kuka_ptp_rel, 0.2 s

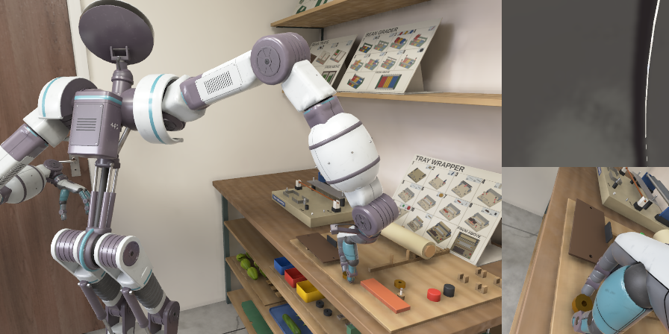R joints 69 123 -134 84 24 54 33, -76 -810 852, 0 0 -100, 95 31 0, 12, tips 22 36 153, 23 82 155, 9 54 92. L joints -25 31 34 130 98 -102 -63, 154 340 844, -36 -28 -89, -25 95 -19, 93, tips 21 -1 153, 30 -115 154, 6 -115 154. Torso joints 496. Base. Camera -1045 -810 1397, 93 27 -24, 28 -96 -2

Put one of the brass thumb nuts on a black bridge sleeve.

R: GRIP(9.8)
R: SET_thumb({thumb_x 0.1, thumb_y -0.4, thumb_z -0.9})
R: SET_index({index_x -0.4, index_y 1.6, index_z -0.9})
L: GRIP(93.0)
